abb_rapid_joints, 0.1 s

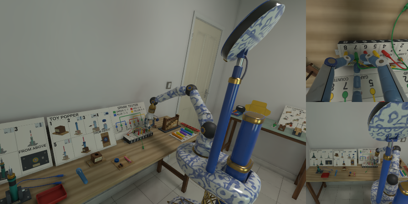R joints -153 -48 -134 92 -36 52 -30, 581 60 84, 6 10 -99, 50 86 11, 17, tips 0 -16 146, 15 8 147, -14 8 147. Torso joints 516. Base. Camera -314 988 711, 65 -70 -29, -70 -70 13
MoveAbsJ [-153.1,-47.8,-133.8,92.2,-35.7,51.7,-30.1], vmax, fine, tool0;
g_MoveTo 17.1;
Set_thumb [0.0,-16.3,146.4];
Set_index [14.7,8.3,146.7];
Set_middle [-14.3,8.3,146.6];
Set_torso [516.4];
Set_base [0.0,0.0,0.0];

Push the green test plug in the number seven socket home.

MoveAbsJ [-152.4,-48.3,-132.5,91.7,-36.7,52.6,-29.6], vmax, fine, tool0;
g_MoveTo 6.8;
Set_thumb [0.0,-11.3,146.4];
Set_index [9.7,5.3,146.8];
Set_middle [-10.3,5.3,146.6];
Set_torso [515.5];
